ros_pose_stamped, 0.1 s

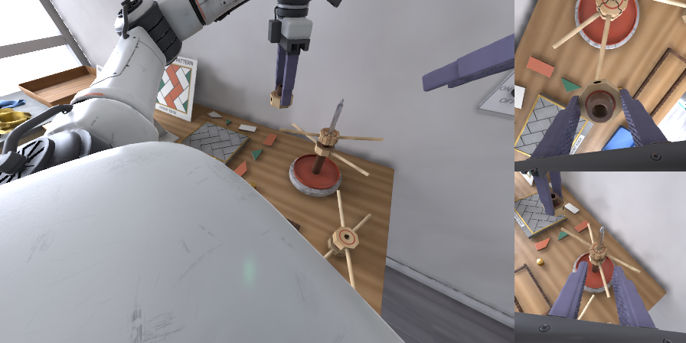R 509 112 451, 26 65 -71, 93 -38 0, 37. L 465 403 329, -1 0 -100, -46 -89 1, 57. Base. Head 53 49. Camera 118 62 557, 40 53 -75, 80 -61 0
right_pose: {position: {x: 0.5095, y: 0.1123, z: 0.4508}, orientation: {x: -0.767, y: -0.516, z: -0.316, w: 0.213}}
right_gripper: {position: 0.0366}
left_pose: {position: {x: 0.4650, y: 0.4035, z: 0.3294}, orientation: {x: 0.971, y: -0.239, z: -0.006, w: 0.001}}
left_gripper: {position: 0.0568}
base: {forward: 0.0000, left: 0.0000, turn_left: 0.000}
head: {pan: 0.920, tilt: 0.849}

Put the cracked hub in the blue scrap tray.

right_pose: {position: {x: 0.5089, y: 0.1120, z: 0.4510}, orientation: {x: -0.767, y: -0.516, z: -0.316, w: 0.214}}
left_pose: {position: {x: 0.5052, y: 0.3643, z: 0.3485}, orientation: {x: 0.956, y: -0.293, z: -0.001, w: 0.000}}
left_gripper: {position: 0.0468}
base: {forward: -0.0001, left: 0.0000, turn_left: 0.000}
